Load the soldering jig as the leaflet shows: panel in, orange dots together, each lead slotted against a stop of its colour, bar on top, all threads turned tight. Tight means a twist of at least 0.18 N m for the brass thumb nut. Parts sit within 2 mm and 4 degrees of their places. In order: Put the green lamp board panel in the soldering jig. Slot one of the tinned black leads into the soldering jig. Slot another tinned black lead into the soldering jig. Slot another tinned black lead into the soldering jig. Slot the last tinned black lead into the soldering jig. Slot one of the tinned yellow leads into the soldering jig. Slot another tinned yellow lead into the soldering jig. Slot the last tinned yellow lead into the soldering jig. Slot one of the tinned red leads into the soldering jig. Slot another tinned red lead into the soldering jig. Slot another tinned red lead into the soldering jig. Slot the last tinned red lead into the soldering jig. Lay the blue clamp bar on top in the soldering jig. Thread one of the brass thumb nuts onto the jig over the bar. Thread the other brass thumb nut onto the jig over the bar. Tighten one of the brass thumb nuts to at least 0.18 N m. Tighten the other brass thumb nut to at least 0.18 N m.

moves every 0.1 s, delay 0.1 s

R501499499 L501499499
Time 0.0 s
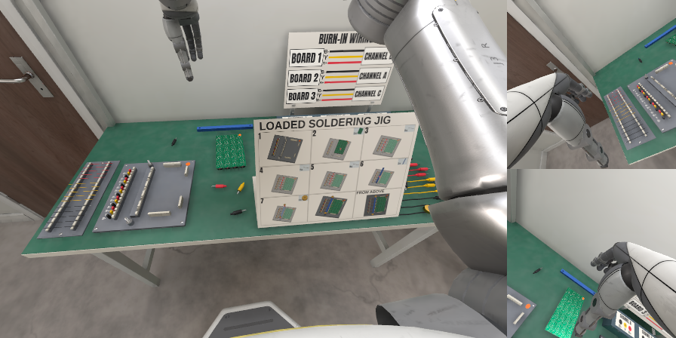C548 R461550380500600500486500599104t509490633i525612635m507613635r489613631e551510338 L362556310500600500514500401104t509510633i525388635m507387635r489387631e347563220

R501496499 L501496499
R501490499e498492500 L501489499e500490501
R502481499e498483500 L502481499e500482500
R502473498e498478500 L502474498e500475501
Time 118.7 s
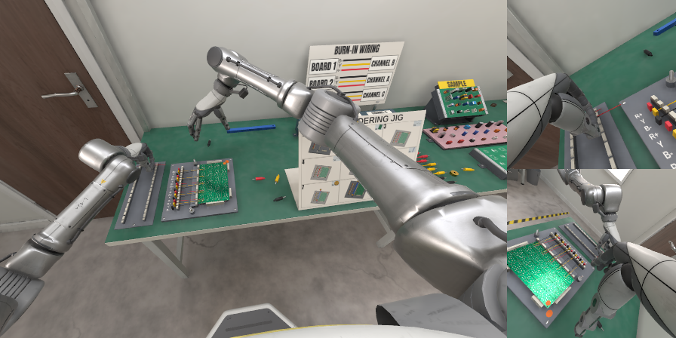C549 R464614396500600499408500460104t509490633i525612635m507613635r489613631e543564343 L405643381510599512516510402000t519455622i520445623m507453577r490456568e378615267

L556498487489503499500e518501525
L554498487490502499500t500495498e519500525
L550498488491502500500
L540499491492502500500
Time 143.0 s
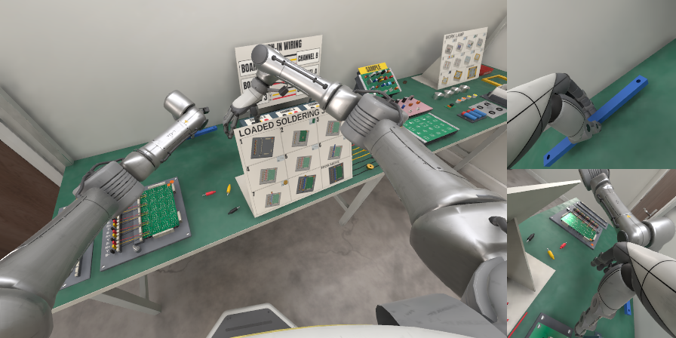C549 R492614397500600499408500460104t509490633i525612635m506613635r489613631e567567343 L431636424499600501536501407012t516464634i522436636m506437635r489439631e413595312

R458495466500503500500 L484492444499526500500t504462482i498523490r500505498
R458492462500508500500 L484497442499527500500t503462482e444513458
R462492460501519500500 L485499442498526500500t503462482
R465493458501529500500 L485499442498525500500t503462481i501524489
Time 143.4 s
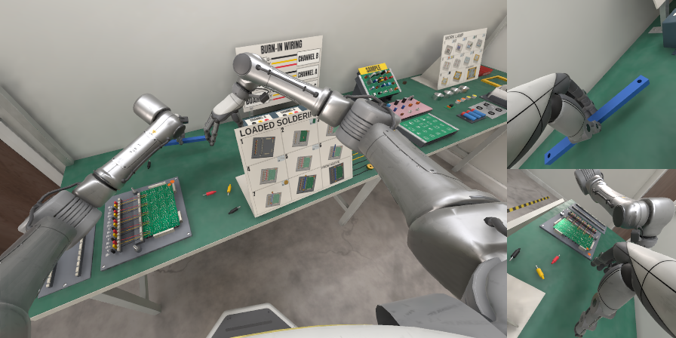C549 R477613386501600499406500465104t509490633i525612635m506613635r489613631e567570343 L427633405499600501506501400011t516464634i520435636m506437635r488439631e395601299

R467498455501535501500 L485499442498526500500t503462482r500503499
R468504453501537501500 L485499442498526499500t503462482
R471514454500531502500 L484500442498526499500t503462482
R475524457500520502500 L485500442499525499500t502462482
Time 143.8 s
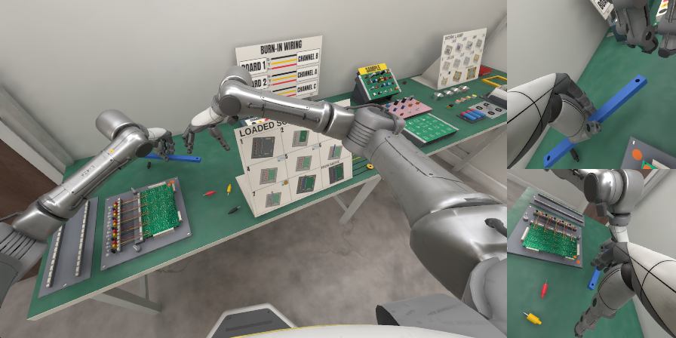C549 R463612369502600500401502510104t509490633i525612635m506613635r489613631e570574342 L420633382498600500471500404011t516464634i520435635m506437635r488440631e376601281

R482535463500509501500 L485500443499525500500t502462482
R489541470 L485499443498526500500t502462482i501525489
R495537479 L486499443498526500500t502462482
R498528485 L486499442499526500500t502462482i498523490
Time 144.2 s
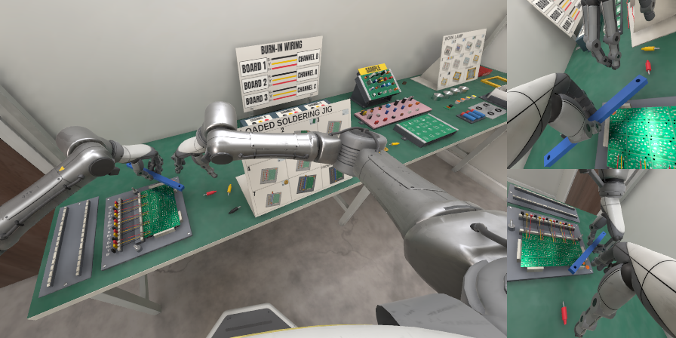C549 R454627353500600500404500528104t509490633i525612635m506613635r489613631e566589337 L413633356498600500436498424011t516465634i527437635m507437635r488437632e359592258

R499516492 L486499443499525500500t502461481i493515493r500508497
L486499446498524499500t502460481
L489502458498519499500t502461481i496519491
R502499500 L493507472499512500500t502462481r501507497
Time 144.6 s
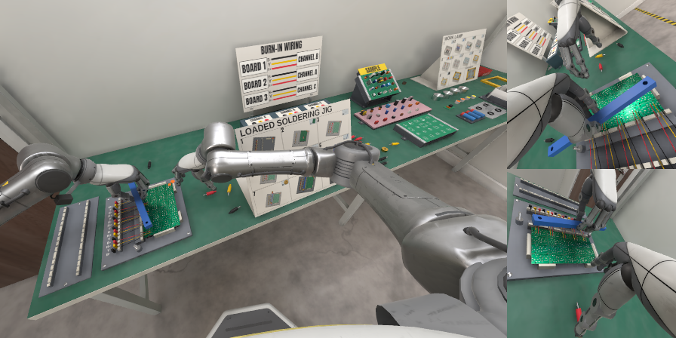C548 R454633350500600500404500528104t509490633i525612635m506613635r489613631e565593336 L408633337498600500416498446012t516465634i526437635m507437635r488437632e352584245

L497507486499506500500t502462481
Lt502462482i497521491
Lt502462482m499510495
L501499499t502462482i496520491
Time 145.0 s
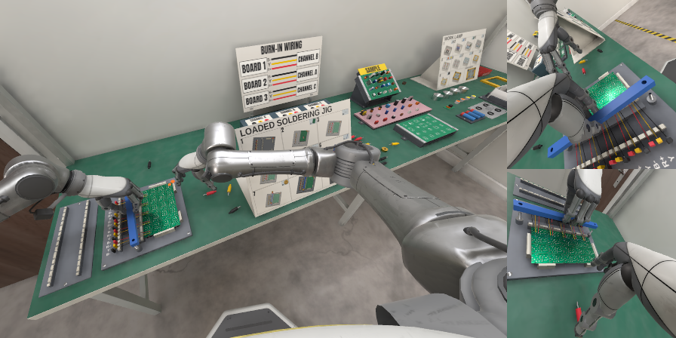C549 R454633351500600500404500528104t509490633i525612635m506613635r489613631e566593336 L406635329498600499410498457011t516465634i528437635m507436635r489437631e351581240

Lt502462482i494518492r500507497
Lt502462482
Lt502462482i494519492
R502499500 L501499500t502462481i495520491
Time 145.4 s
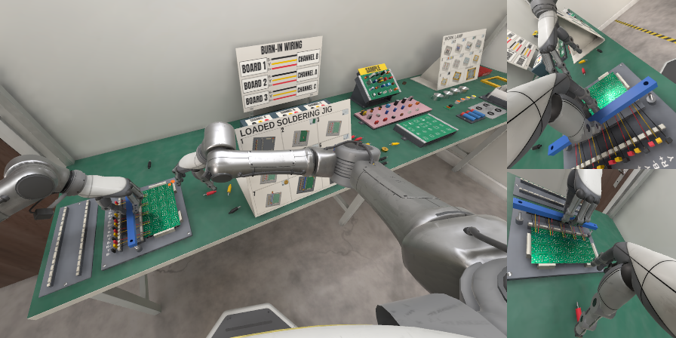C548 R454633351500600500404500528104t509490633i525612635m506613635r489613631e566593336 L406635329498600499410498457012t516464634i527437635m506436635r489437631e351581241

Lt502462482
Lt502462482i496521491r500506498
Lt502462482
Lt502462482
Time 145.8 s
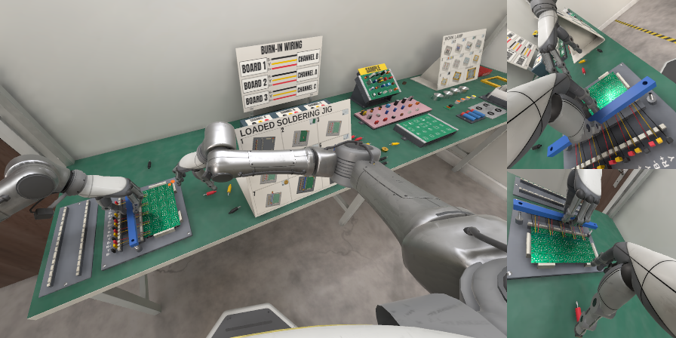C549 R454633351500600500404500528104t509490633i525612635m506613635r489613631e566592336 L406636329498600499410498457012t516464634i525436635m506436635r489437631e351581241

L501500499500501500500t502463482i499523490
L501503499502505498500t501463482i500524489
L501505498503507497500t501463482
L501504498503506497500t501463482i497523490
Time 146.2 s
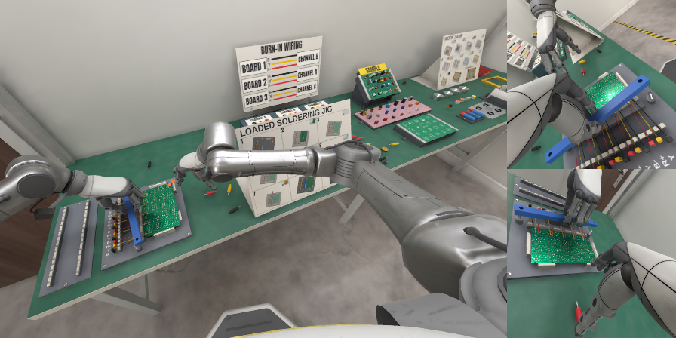C549 R454633351500600500404500528104t509490633i525612635m506613635r489613631e566592336 L406637329500600501408500460011t516464634i526436635m506437635r488437631e351582240

L501503499t501462482i495519492
L501503499t501462482i496521491
L501502499t501463482i499523490
L501501499t501463482
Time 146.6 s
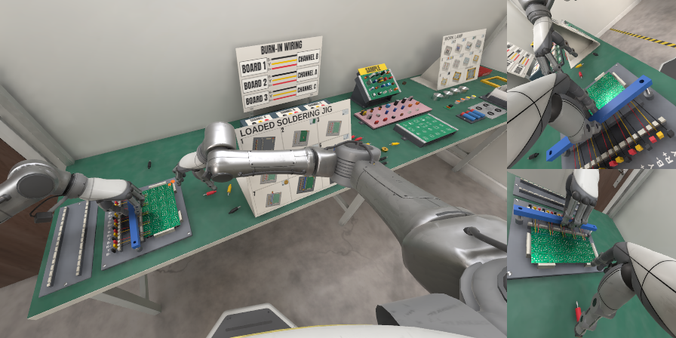C548 R454633351500600500404500528104t509490633i525612635m506613635r489613631e566592336 L406638329502600502407503464012t516464634i524436636m506437635r488438631e351583240

Lt501463482
Lt501463482
Lt501463482
L501500499t500463482
L501496499t500463482m500509496
L501494499t500463482
R501499499 L501494499t500463482
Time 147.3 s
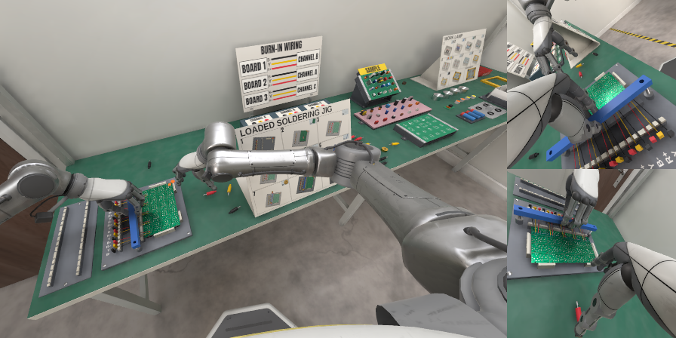C548 R454633351500600500404500528104t509490633i525612635m506613635r489613631e566592336 L406638329502600502407503464012t516464634i524436636m506437635r488438631e351583240

Lt500463482
Lt500463482
L501499499500501500500t500463482
Lt500463482
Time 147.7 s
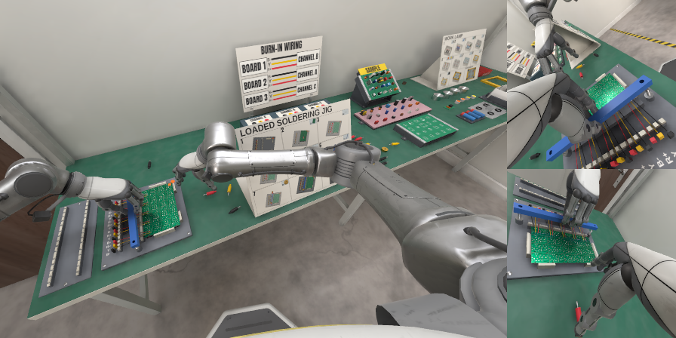C548 R454633351500600500404500528104t509490633i525612635m506613635r489613631e566593336 L406637329502600502407503464012t516464634i524436636m506437635r488438631e351582240

Lt500463482
Lt499463482
L501501498500503500500t499463482
L501503498500504499500t499463482
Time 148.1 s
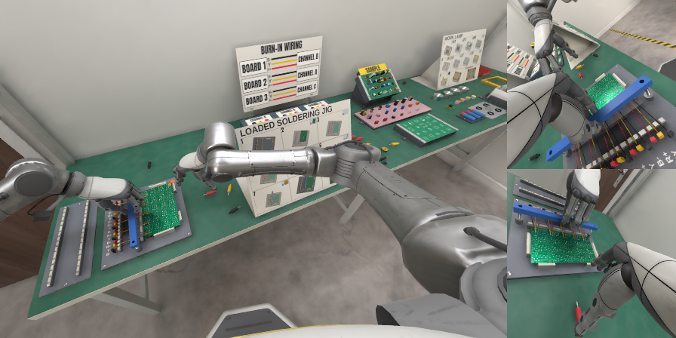C548 R454633351500600500404500528104t509490633i525612635m506613635r489613631e566593336 L406637329502600502406503465012t516464634i524436636m506437635r488438631e351583240

L501503499500503499500t499463482
L501502499t499463482
L501501499t499463482
Lt499463482
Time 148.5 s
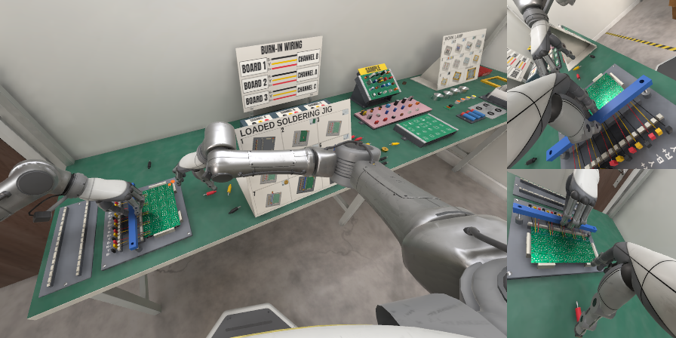C549 R454633351500600500404500528104t509490633i525612635m506613635r489613631e566593336 L406639329503600502405504469012t516464634i524436636m506437635r488438631e352583241

Lt499463482
Lt499463482
L501500499t499463482
L501503499t498463482
L501506499t498463482
L501507499t498463482
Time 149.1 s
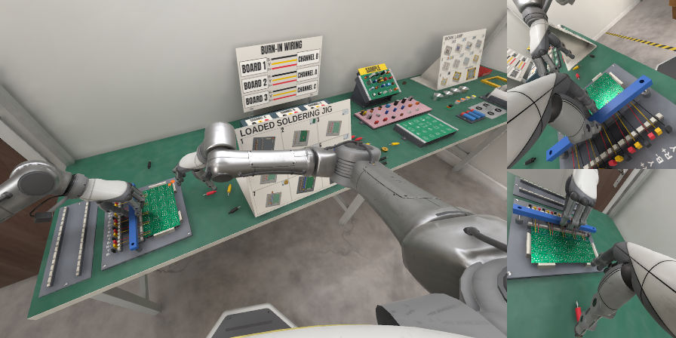C548 R454633351500600500404500528104t509490633i525612635m506613635r489613631e566593336 L406640329503600502405504468012t516464634i524436636m506437635r488438631e352585241

L501507499t498475490i499515494m500506497r500503499
Lt499494498i500504499m500501499r500501500
Lt500501500i499500500m500499500r500499500
Li499499500
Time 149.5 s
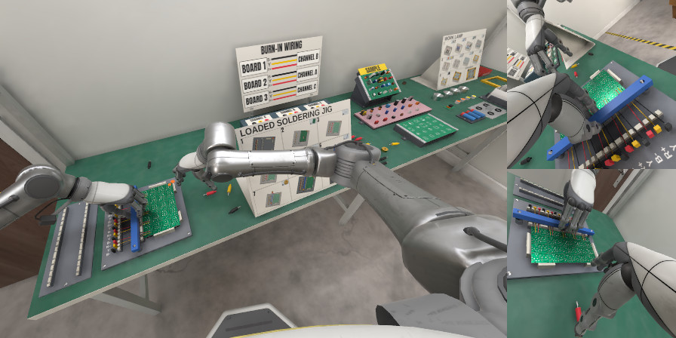C548 R454633351500600500404500528104t509490633i525612635m506613635r489613631e566593336 L406642329503600502405504468013t516465634i525436636m506436635r488438631e352586241

Li500499500m500499500r500499500
Lt500500499i500498500m500499500r500498500
Lt500502499i500496500m500496500r500496500
Lt499506500i500491500m500493500r500491500
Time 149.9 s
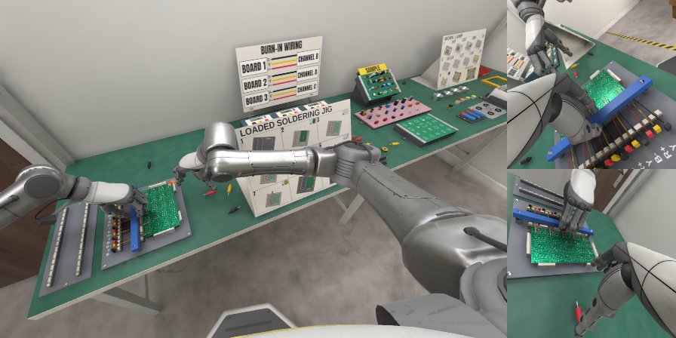C548 R454633351500600500404500528104t509490633i525612635m506613635r489613631e566593336 L406642329503600502405504468016t516467634i524434636m506435635r488436631e352586241

Lt499506500i501489499m500492500r500491500
Lt499504501i501494500r500493500
Li501499500
Lm501499500
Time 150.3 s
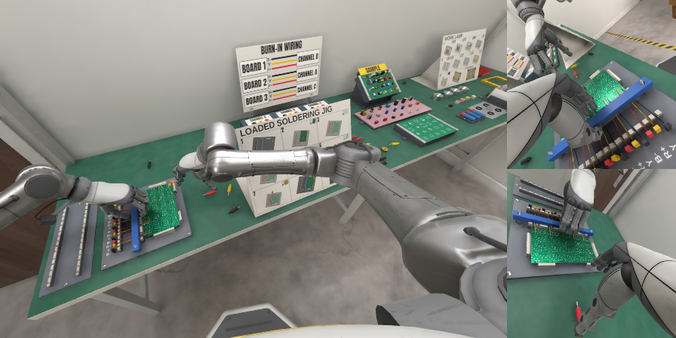C548 R454633351500600500404500528104t509490633i525612635m506613635r489613631e566593336 L406642329503600502405504468032t515473634i525424635m506427635r488426631e352586241

Lt500499500i500502500
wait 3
Rr500496501
Rr499475499
Ri501500500r499439478
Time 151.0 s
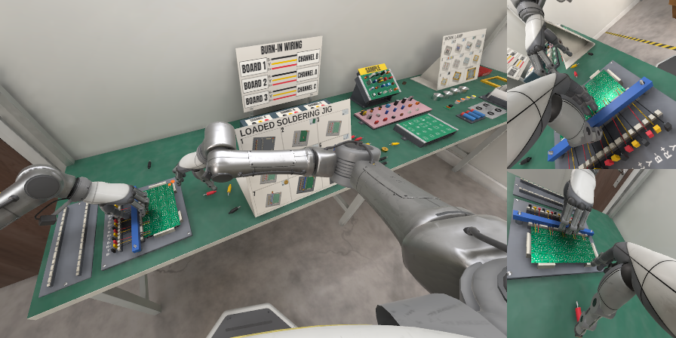C548 R454633351500600500404500528104t509490633i525612635m506613635r489612632e566593336 L406642329503600502405504468031t515473634i525426635m507426635r488425631e352586241

Rr500438450
Rr502464445
hold
hold
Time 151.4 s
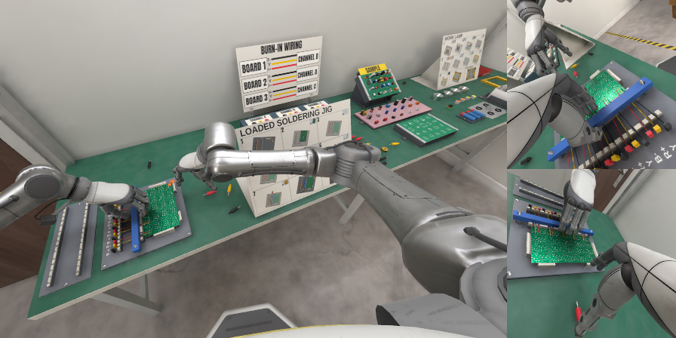C548 R454633351500600500404500528104t509490633i526612635m506613635r488543585e566593336 L406642329503600502405504468031t515473634i525426635m507426635r488425631e352586241

Rr500500496
R503497498t501504501i500497501m500498500
R510492493500499500500t501508501i500494501m500494500e509494502
R519486488500496500500t502510500i500491500m500491500e518490503
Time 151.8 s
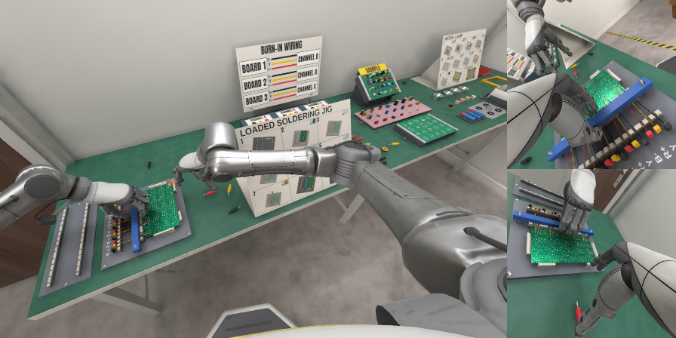C549 R454633351500600500404500528104t509491633i526612635m506612635r489543572e566592336 L406642329503600502405504468031t515473634i525426635m507426635r488425631e352586241

R530479483500493500500t502510500i500490500m500490500e528485503
R538474481500491500500t502509500i500491499m500489500
R545472482500489500500t502510500i500491500m500489500
R549474485499488500500t502510500i500490500m500489500
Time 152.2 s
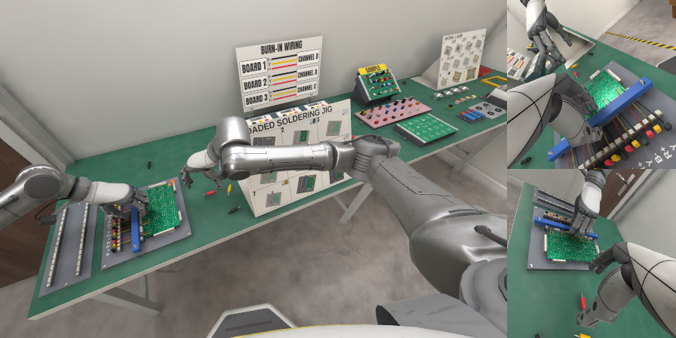C548 R467624344500600501402500518076t511505634i526597635m506598635r489543571e582585336 L406642329503600502405504468031t515473634i525426635m507426635r488425631e352586241

R553476490499488500500t502511500i500490500m500490500
R555479494499488499500t502510500i500489500m500490500
R556481498499488499500t501509500i500490500m500489500
R556483501499488499500t500505500i500497500m500497500r500500499
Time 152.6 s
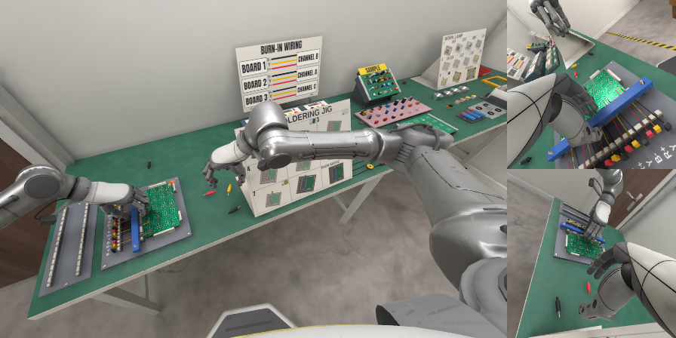C548 R485616340500600501400500504052t513517634i526586636m506586635r489543571e597577334 L406642329503600502405504468031t515473634i525426635m507426635r488425631e352586241

R556486504499489500500t500497500i500499500m501500500r501500500
R557488507499489500500t500499500i500498500m500498500
R557490509500489499500t500503500m500497500
R557492511500491499500t501519497i499491499m500491498r500500498
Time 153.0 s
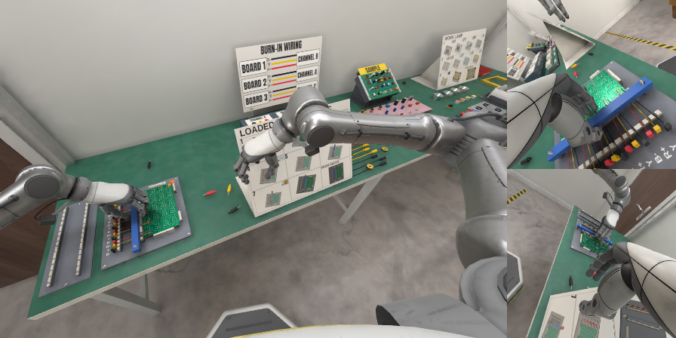C548 R507611342499600500401499488046t513519634i526581636m507582635r490543571e617565325 L406642329503600502405504468031t515473634i525426635m507426635r488425631e352586241

R557494513499493499500t500501500i500499500m500499500r499500500
R556496515t499497500
R556497517500498500500r500500501
R556499517500499500500
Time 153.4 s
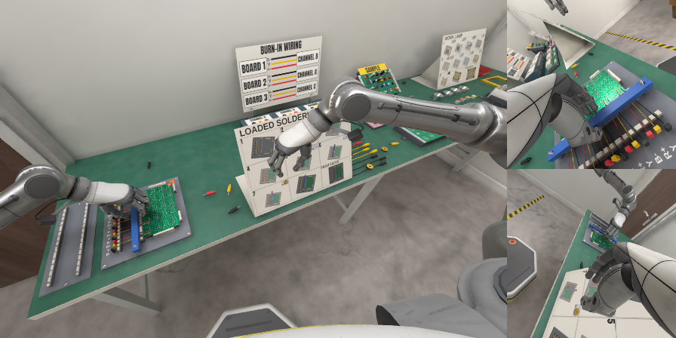C548 R530608347500600500403500478036t514525634i525577635m507578635r489543571e630557313 L406642329503600502405504468031t515473634i525426635m507426635r488425631e352586241

R555501518e516487479
R555502519
R554504520
R553506521
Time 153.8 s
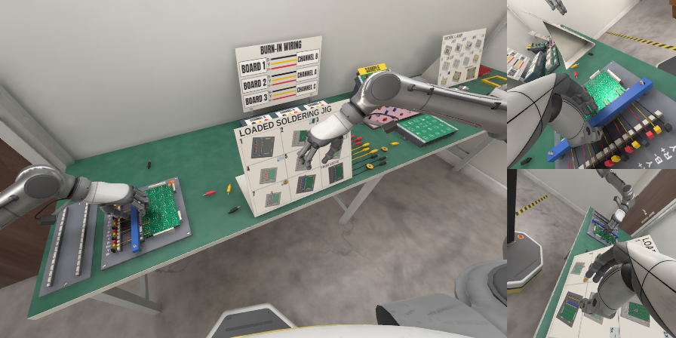C548 R552608355499600500403499477039t514523634i526578636m507579635r489543571e638552303 L406642329503600502405504468031t515473634i525426635m507426635r488425631e352586241

R552508522
R552509522
R551511522
R550512523e496505506
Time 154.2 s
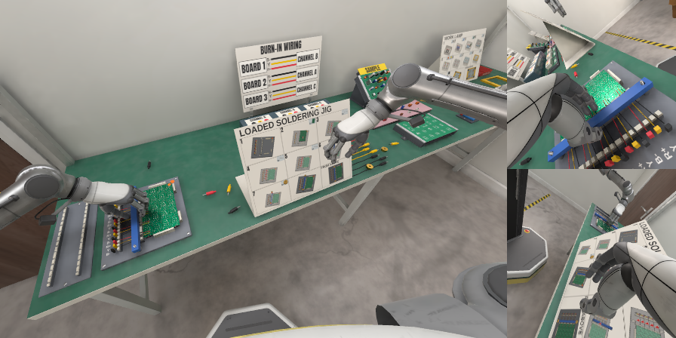C548 R573612364499600500403499477039t514523634i526578636m507579635r489543571e641552298 L406642329503600502405504468031t515473634i525426635m507426635r488425631e352586241

R550514524
R549516525
R548519525
R546521525
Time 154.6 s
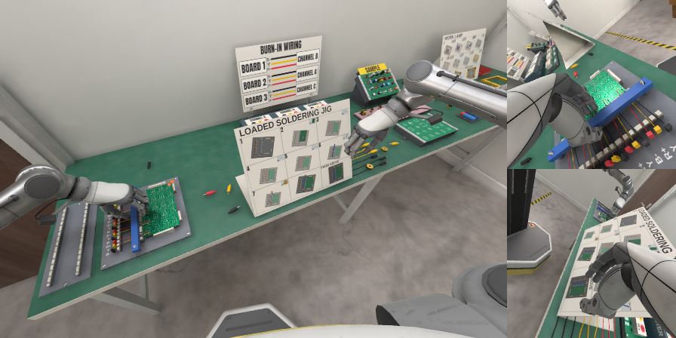C548 R594617374499600500403499477039t514523634i526578636m507579635r489543571e640555300 L406642329503600502405504468031t515473634i525426635m507426635r488425631e352586241

R545523525
R542525524
R538525523
R531525519
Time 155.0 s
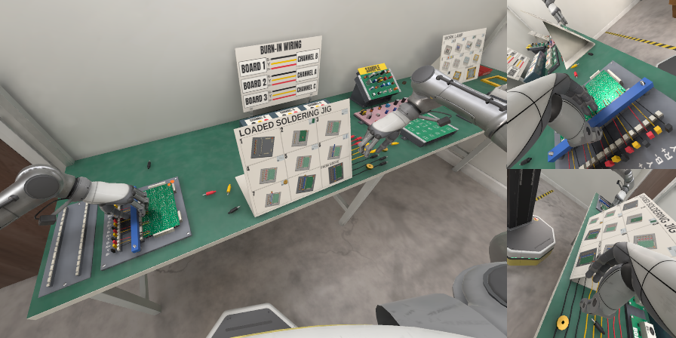C548 R614628385498600500403498477039t514523634i526578636m507579635r489543571e630565312 L406642329503600502405503468031t515473634i525426635m507426635r488425631e351586241

R518523511
R506519503
R500510499
R499503498
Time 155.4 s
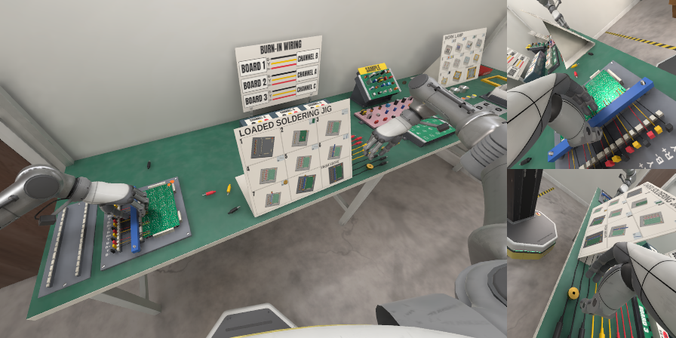C549 R621636389499600500403499477039t514523634i526578636m507579635r489543571e624568317 L406642329503600502405503468031t515473634i525426635m507426635r488425631e351586240

hold
R500499499500500499500
L500500500
R499501498e497498504
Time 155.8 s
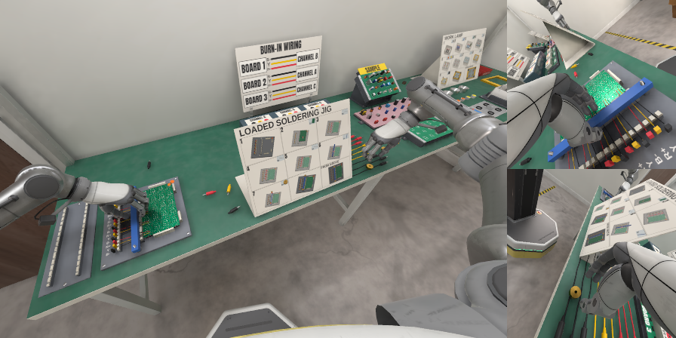C549 R621637389500600500403500477039t514523634i526578636m507579635r489543571e624569317 L406642329503600502405503468031t515473634i525426635m507426635r488425631e351586241

R499509495
R499516493
R499520493
R499519496
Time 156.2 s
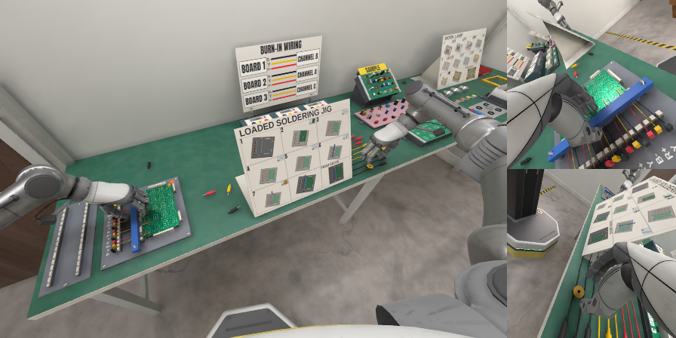C549 R621641388500600500403500477039t514523634i526578636m507579635r489543571e624570317 L406642329503600502405504468031t515473634i525426635m507426635r488425631e352586241

R500517497
R499514498
R499507498
hold
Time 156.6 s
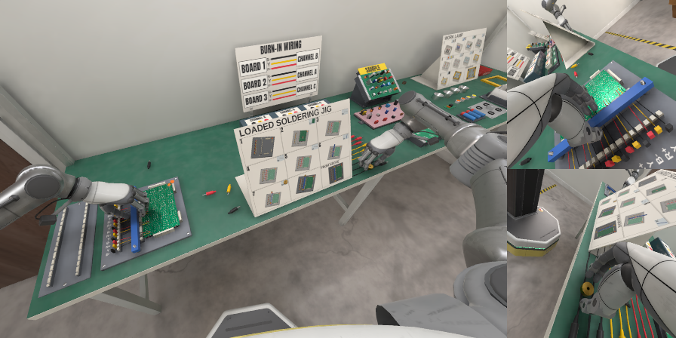C549 R621649387500600500403500477039t514523634i526578636m507579635r489543571e622574317 L406642329503600502405503468031t515473634i525426635m507426635r488425631e352586241

R500499499
Rt500502501i500497500m500498500
Rt501504501i500494500m500495500
Rt501505500m500495500
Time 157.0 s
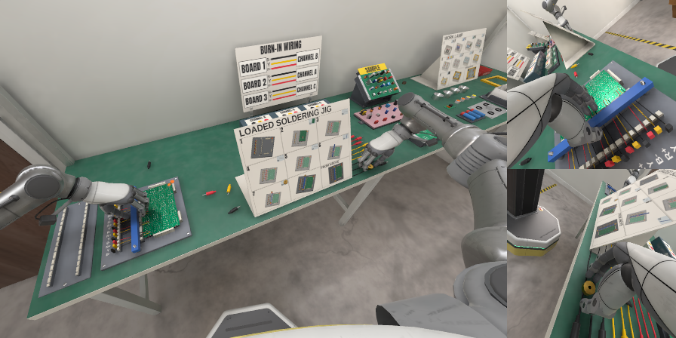C549 R621649387500600500403500477037t514524634i526577636m507578635r489543571e622574318 L406642329503600502405503468031t515473634i525426635m507426635r488425631e352586241

Rt501506500i500494500m500495500
Rt501505500i500494500m500495500
Rt501504500i500494500m500495500
Rt501505500i500494500m500495500
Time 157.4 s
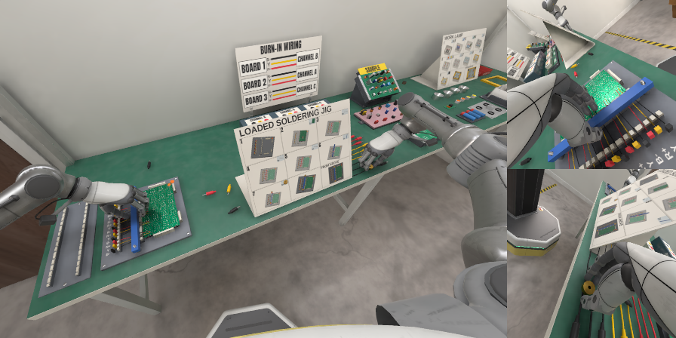C549 R621649387500600500403500477024t515529635i526569636m507571635r489543571e622574318 L406642329503600502405503468031t515473634i525426635m507426635r488425631e352586241

Rt501505500i500494500m500495500
Rt500500499i500498500m500495500
Rt501504499i499496499m500499500
Rt501509498i499495498m500498499r500500499
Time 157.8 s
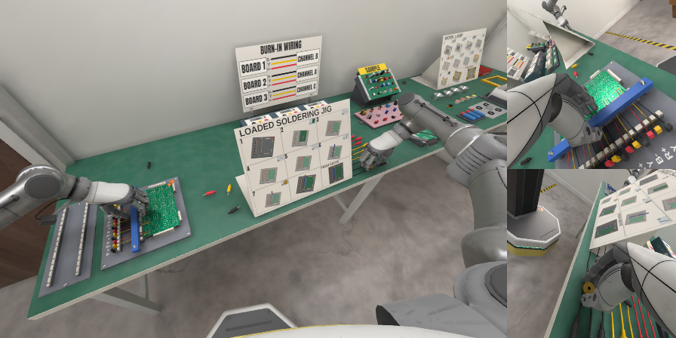C549 R621649387500600500403500477020t515530635i526566636m507566636r489543571e622574318 L406642329503600502405504468031t515473634i525426635m507426635r488425631e352586241

R500499498t502514497i499493498m500497498r500500497
Rt501515496m500495497
Rt501514497i499493498r500500497
Rt501513497r500500497
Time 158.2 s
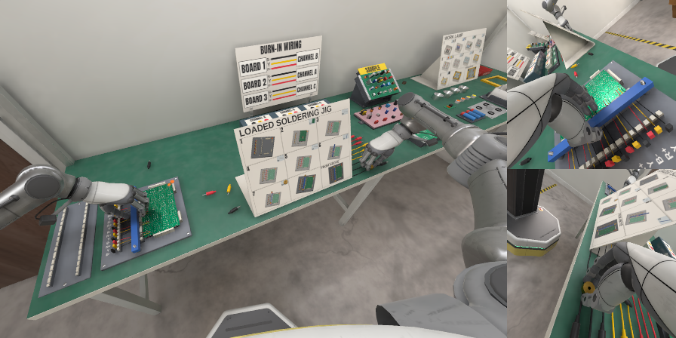C549 R621649387500600500403500477018t515532634i526566636m507566635r489543568e622574318 L406642329503600502405503468031t515473634i525426635m507426635r488425631e352586241

Rt501513496r500500497
Rt501513496r500500497
Rt501513496r500501497
Rt501513497r500501497
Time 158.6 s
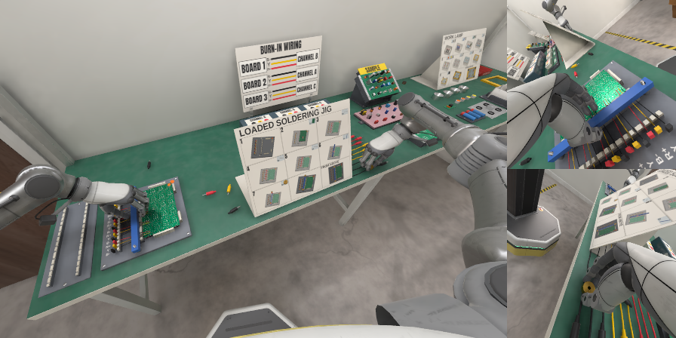C549 R621649387500600500403500477018t515532634i526566636m507566635r489544565e622574318 L406642329503600502405504468031t515473634i525426635m507426635r488425631e352586241

R499499498
R498499498t501513497i498492497r500501498
hold
hold
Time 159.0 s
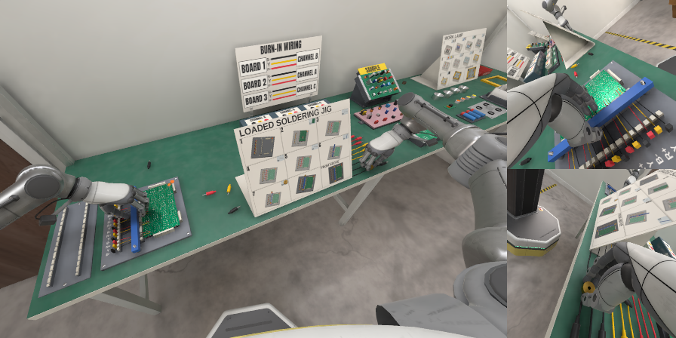C549 R621649387500600500403500477018t515532634i526565636m507566635r489545562e622574317 L406642329503600502405503468031t515473634i525426635m507426635r488425631e352586241

R499490499t501513497m500496499r499501499
R499481498t501513497i499493498
R500476498t501513497r500501499
R500478498t501513496
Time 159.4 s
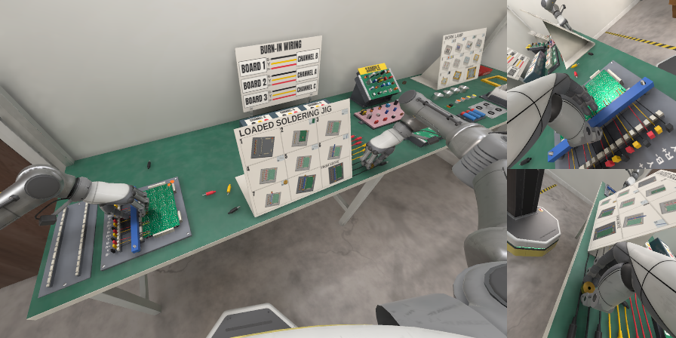C549 R621646387500600500403500477018t515532635i526565636m507566635r489546560e624572316 L406642329503600502405503468031t515473634i525426635m507426635r488425631e352586240

R500485499
hold
hold
hold
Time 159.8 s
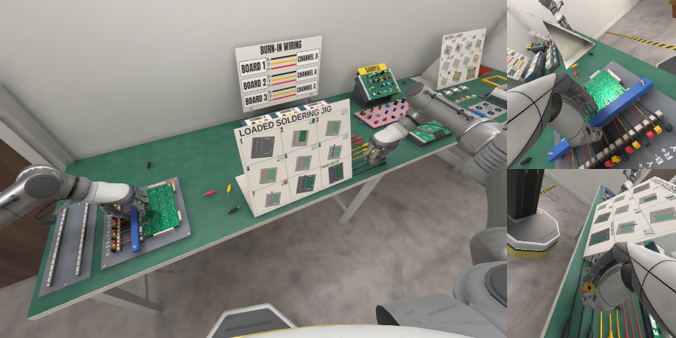C548 R621640387500600500403500477018t516532634i526566636m507567635r489547560e626570315 L406642329503600502405503468031t515473634i525426635m507426635r488425631e352586241

R499488498 L499488499
R496475498e505486499 L498478503500498501500
R485463497 L493476519500489501500
R472458496 L487483536499478501500
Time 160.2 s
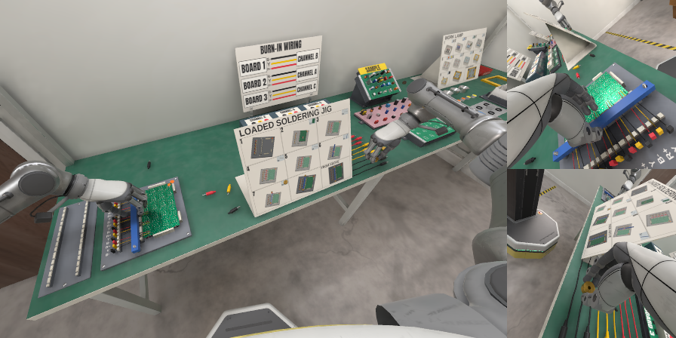C549 R620636387500600500403500477018t516532634i526566636m507567635r489547560e628567314 L405638329502600502405503468031t515473634i525426635m507426635r488425631e351583241

R464455496 L483490547498472501500
R461454497 L483496549498471501500
R461454498 L486498541499476501500
R461453498e499480503 L490499529500482501500
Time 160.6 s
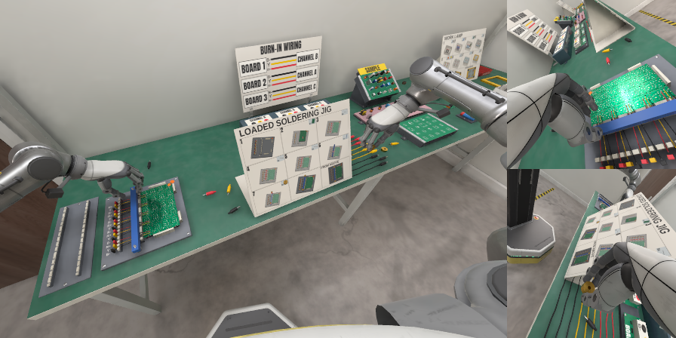C549 R607619386501600500403501477018t516532634i526566636m507567635r489547560e633559310 L399634347501600499422500437031t515473634i525426635m507426635r488425631e353585250

R460453499 L495498514501490501500
R460454501 L498499504
R459455503
R459457505500501500500
